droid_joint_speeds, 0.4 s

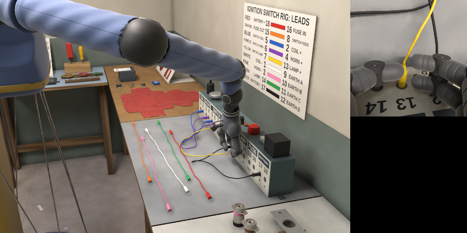R joints 79 52 -102 88 -55 1 35, 822 -363 63, 12 23 -97, -1 97 23, 8, tips 0 -17 159, 15 12 159, -15 14 159. Torso joints 846. Base. Camera 274 -1563 737, 24 89 -37, 96 -27 -2

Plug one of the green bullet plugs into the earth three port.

[0.16, -0.21, -0.16, 0.29, -0.23, -0.02, -0.53, 0.88, 0.000, -0.004, -0.001, 0.000, 0.013, 0.002, 0.000, 0.000, -0.001, -0.003, 0.000, 0.000, 0.000]
